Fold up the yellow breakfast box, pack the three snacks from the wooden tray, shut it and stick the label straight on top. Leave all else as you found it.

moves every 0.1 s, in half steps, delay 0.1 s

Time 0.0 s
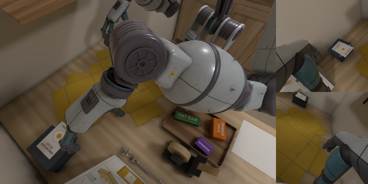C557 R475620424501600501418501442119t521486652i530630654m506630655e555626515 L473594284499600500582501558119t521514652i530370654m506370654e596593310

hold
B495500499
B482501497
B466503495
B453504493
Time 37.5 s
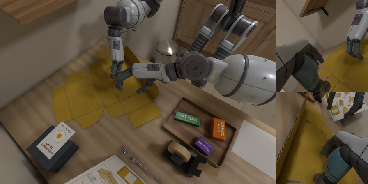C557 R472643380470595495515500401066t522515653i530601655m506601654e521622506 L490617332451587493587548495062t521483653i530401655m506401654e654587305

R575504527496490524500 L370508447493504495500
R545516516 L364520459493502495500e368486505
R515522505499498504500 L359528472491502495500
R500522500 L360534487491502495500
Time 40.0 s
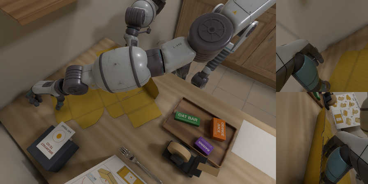C557 R484645385457589488520497402066t522515653i530600655m506601654e531626519 L400638326462590481592535482062t521483653i530401655m506401654e553570343

Lt540476497i502472496m500485502
Ri505506500 Lt563448481i504451487m500457501
Lt556426459i506442474m500433487
Lt518419446i505459477m500436475
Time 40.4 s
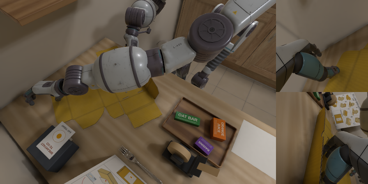C557 R484645385457589488520497402066t522515653i530600654m506601654e531626519 L400638326462590481592535482063t577448644i533361647m506368657e553570343

Ri505506501 Lt485437455i504473479m500464479
Lt482469478i502489490m500481484
Ri505507501 Lt489491496i500501500m501493493
Ri505507501 Lt499500501i498524514m501510506
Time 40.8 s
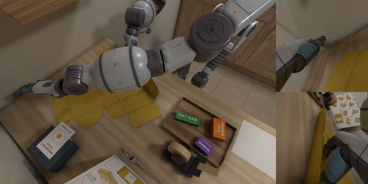C557 R484645385457589488520497402066t521515653i530600654m506601654e531626519 L400638326462590481592535482034t578374592i537326623m506315631e553570343

Lt503504503i497552515m501543518
Lt504505504i497561502m500566511
Lt503504502i498545492m500560496
Lt505504501m500534491
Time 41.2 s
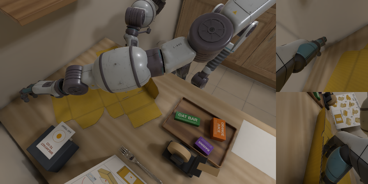C557 R484645385457589488520497402066t521515653i530600654m506601654e531626519 L400638326462590481592535482000t580379596i534388635m507373646e553570343

Ri505508501 Lt503503501i500506497m500513494
Rt500499501 Lt502503502
hold
R498532499i505508501 L497522497
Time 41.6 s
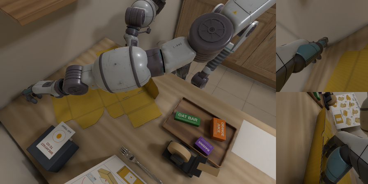C557 R484645385457589488520497402065t521515653i530600655m506601654e531626519 L400638326462590481592535482000t583382598i533400630m507395638e553569343

R499534497t500498500 L498550495
R498538499 L498572495
R498540499i505509501 L497568497500498500500
R498544499t501499500 L497546497
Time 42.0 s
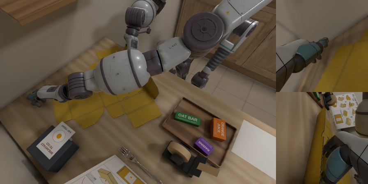C557 R484645385456589488520496402066t521515654i530600655m506601654e531626519 L400648326462590482592535483000t583383598i533400630m507395638e550572350

R498548499 L495530496
Ri505510501 L496520494
Rt502499500 L494518500
hold
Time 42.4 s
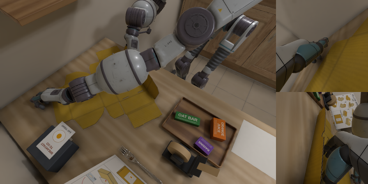C557 R485645385456589487520496402066t520515653i529600655m506601654e532626519 L401652326461590481592536483000t583383598i533400630m507395638e546573359

Rt503499500i506511500
Ri507511500 L496508494
Rt504499500
hold
Ri507511501
hold
Rt505499501
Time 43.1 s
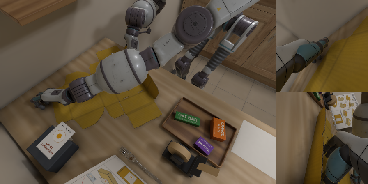C557 R485645385456589487520496402066t520515653i529600654m506601654e532626519 L400653326461590481592536483000t583383598i533400630m507395638e544572360

Ri508511501 L498508495i499499500
L504508499
L510510502
Rt505498501 L513510505
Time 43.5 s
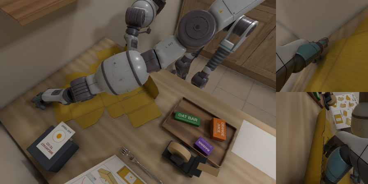C557 R484645385456589488520496402066t521515653i530601655m506601654e532626519 L401653326462590480592535483000t583383598i532398630m507395638e547574357

L512508507501500498500i501501500
L512508507i501502500
Rt506499500i508512500 L509508505
L504510501
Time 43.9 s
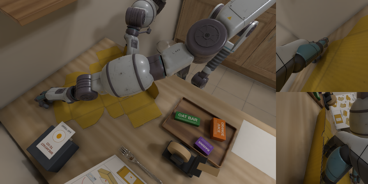C557 R484645385456589488520496402066t521515653i530600655m506601654e532626519 L405653328462590480592535483000t583383598i533398629m507395638e554576348

L500510500i501503500
Ri507512501 Li501504500
hold
Ri507512501 Li501505500
Ri507513501
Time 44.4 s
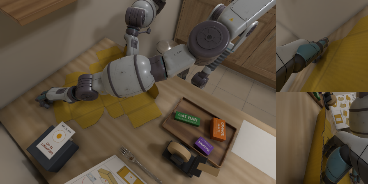C557 R484645385456589487520496402066t521515653i530600654m506601654e532626519 L405653328462590481592535484000t583383598i533397630m507395638e555577346

Rt506499501 L498506499i501506499
L500496500
L503488503i501507498
L505482504
L504488506i500508497
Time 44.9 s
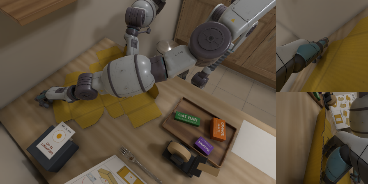C557 R484645385456589488520496402066t521515653i530600655m506601654e531626519 L405651328462591480592535484000t583383598i533397631m507395638e556577344

L504496506
Ri507514500 Li501509496
Li501510496
Li501511496
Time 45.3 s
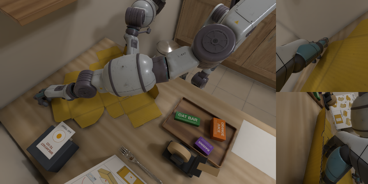C557 R484645385456589488520496402066t521515653i530600655m506601654e531626519 L406648328463591480593535485000t583383598i532396631m507395638e558577342

Rt506498500 L504504506i501512495
Ri506514500 L510494508
L516488510i502513494
Ri506515500 L521484514i502514494
